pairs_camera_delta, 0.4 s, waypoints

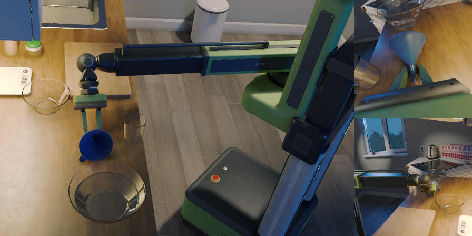R -298 61 1745, 9 100 -4, -95 7 -29, 36. Camera 1265, 14 -74 -66

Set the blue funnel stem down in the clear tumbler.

position x=+14 y=-61 z=-64 rotation rx=-5.1 ry=+3.3 rz=+4.9
